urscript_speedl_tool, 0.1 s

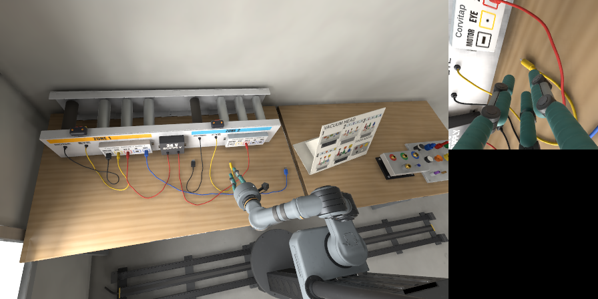R 207 944 363, -17 59 79, 90 41 -11, 25. Base. Camera 1004, 15 88 45, 99 -16 0

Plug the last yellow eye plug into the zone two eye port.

speedl(in_tool([0.018, 0.004, 0.105, 0.00, 0.00, 0.00]), a=5)
rq_move(206)
set_base([0.000, 0.000, 0.00])
